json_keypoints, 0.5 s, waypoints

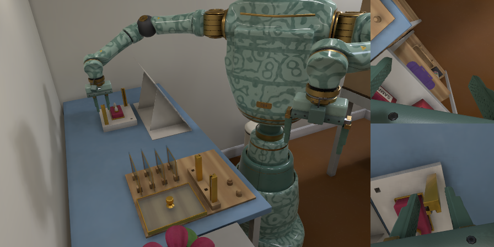R 316 -697 116, -1 0 -100, 75 -66 -1, 36. L 499 209 275, 0 0 -100, 0 100 0, 110. Base. Camera 1160 239 685, -75 -44 -49, -48 88 -6
{"right": {"points": [317.7, -697.0, 235.7, 295.2, -678.6, 115.9, 337.6, -715.9, 115.5]}, "left": {"points": [499.9, 208.9, 395.0, 499.3, 274.0, 275.1, 499.4, 144.0, 275.0]}, "base": [0.0, 0.0, 0.000]}

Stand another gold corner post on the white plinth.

{"right": {"points": [334.3, -650.1, 280.7, 311.8, -631.5, 160.9, 354.1, -668.9, 160.5]}, "left": {"points": [499.5, 209.0, 395.2, 499.0, 274.1, 275.3, 499.1, 144.1, 275.2]}}
